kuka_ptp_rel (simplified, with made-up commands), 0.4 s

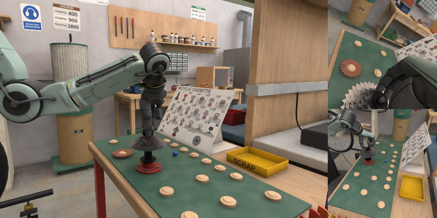R joints 7 22 93 39 -107 -70, 598 58 144, -1 0 -100, 22 98 0, 31, tips 19 32 148, 31 82 150, 8 81 150, -13 49 74. Torso joints 780. Base. Camera 456 -625 340, 27 95 -18, 96 -28 0

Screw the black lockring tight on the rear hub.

PTP_REL {A1 -3.12, A2 -9.85, A3 14.25, A4 -14.37, A5 15.11, A6 32.65}
GRIP(15.9)
SET_thumb({thumb_x 0.1, thumb_y -5.1, thumb_z 2.3})
SET_index({index_x 0.8, index_y 1.9, index_z 0.2})
SET_middle({middle_x -0.5, middle_y 1.7, middle_z 0.6})
SET_ring({ring_x 0.0, ring_y 1.2, ring_z -3.8})
